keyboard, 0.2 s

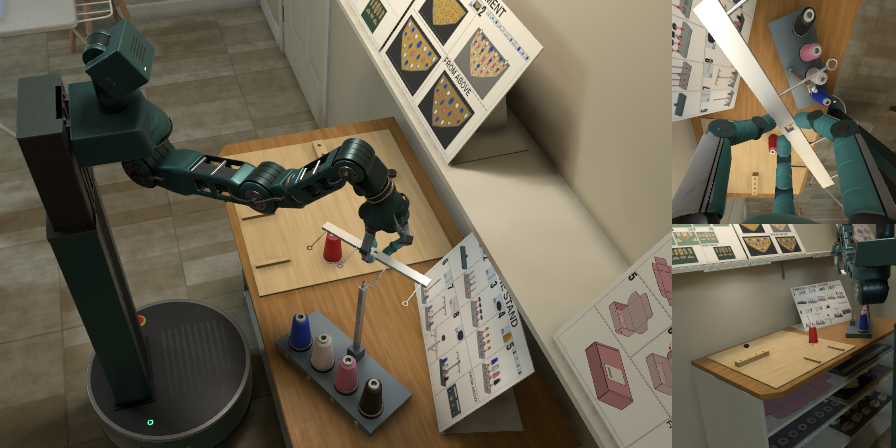R 127 1083 917, -4 100 -5, -99 -3 10, 23, tips 0 -19 151, 20 11 152, -16 9 150. Base. Camera 1440, 3 74 67, 100 -4 0

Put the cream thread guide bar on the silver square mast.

> a13 f9 s30 e7 x14
